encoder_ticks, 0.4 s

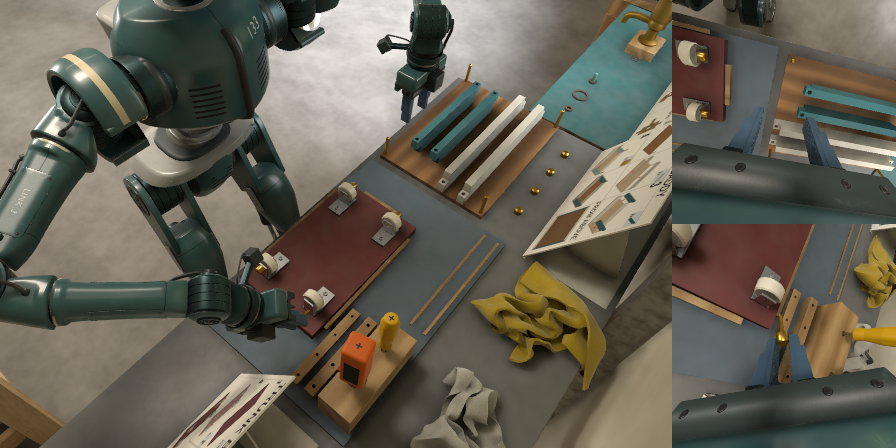R joints 69 67 -85 115 -92 45 -91, 448 -187 112, 28 53 -80, 63 53 57, 15. L joints 89 82 -83 132 93 -94 51, 321 316 196, 1 0 -100, -1 100 0, 50. Torso joints 403. Base. Camera 754 -457 963, -37 45 -81, 75 66 2
2837,2814,1082,3360,1002,2561,1016,15,3056,2980,1108,3552,3111,975,2629,50,403,0,0,2048

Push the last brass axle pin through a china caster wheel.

2623,2880,1168,3303,1489,2400,697,8,3056,2980,1108,3552,3110,974,2629,50,403,0,0,2048
